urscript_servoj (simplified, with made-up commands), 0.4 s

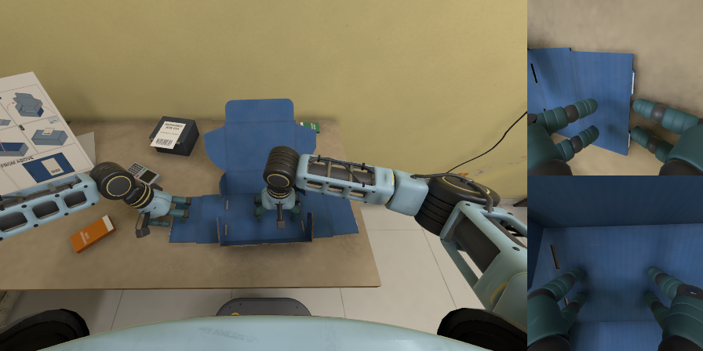R joints 56 25 -83 102 58 -89 -16, 388 -36 17, 0 0 -100, -3 100 0, 78, tips 19 -47 131, 19 47 131, -19 46 131, -19 -46 131. L joints 48 73 -79 113 83 -55 -52, 375 244 4, 1 -34 -94, -4 94 -34, 36, tips 19 26 111, 19 -26 110, -19 -26 111, -19 26 111. Torso joints 672. Base. Head 0 56. Camera 122 2 601, 56 0 -83, 0 -100 0
right: servoj([0.9758, 0.4332, -1.4440, 1.7818, 1.0162, -1.5487, -0.2806])
right: rq_move(77)
right: set_thumb([0.019, -0.047, 0.131])
right: set_index([0.019, 0.047, 0.131])
right: set_middle([-0.019, 0.046, 0.131])
right: set_ring([-0.019, -0.046, 0.131])
left: servoj([0.8455, 1.2780, -1.3851, 1.9784, 1.4556, -0.9591, -0.9119])
left: rq_move(173)
left: set_thumb([0.019, 0.026, 0.111])
left: set_index([0.019, -0.026, 0.110])
left: set_middle([-0.019, -0.026, 0.111])
left: set_ring([-0.019, 0.026, 0.111])
set_torso([0.672])
set_base([0.000, 0.000, 0.0000])
set_head([-0.0019, 0.9761])

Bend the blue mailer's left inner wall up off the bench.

right: servoj([0.9636, 0.4332, -1.4548, 1.7660, 1.0050, -1.5292, -0.2890])
right: rq_move(75)
right: set_thumb([0.019, -0.049, 0.132])
right: set_index([0.019, 0.047, 0.132])
right: set_middle([-0.019, 0.049, 0.131])
right: set_ring([-0.019, -0.047, 0.131])
left: servoj([0.8469, 1.2429, -1.3868, 1.9803, 1.4234, -0.9668, -0.8665])
left: rq_move(174)
left: set_thumb([0.019, 0.026, 0.110])
left: set_ring([-0.019, 0.027, 0.111])
set_torso([0.671])
set_base([0.000, 0.000, 0.0001])
